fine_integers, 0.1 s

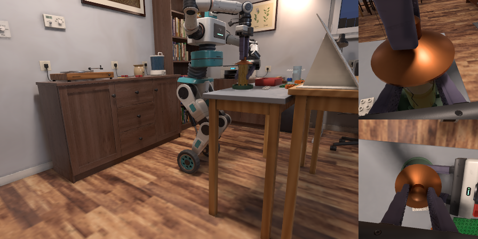R 438 -309 919, 0 0 -100, 13 99 0, 37. L 438 -329 811, 0 -88 -47, -100 0 0, 55. Base. Camera 853 -1544 872, -57 79 -24, 82 58 -3
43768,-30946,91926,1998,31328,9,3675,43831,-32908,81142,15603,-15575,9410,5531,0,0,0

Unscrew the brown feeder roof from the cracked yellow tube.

43762,-30932,91868,9761,29817,-12,3675,43779,-32897,80950,15627,-15616,9354,5096,1,-1,0
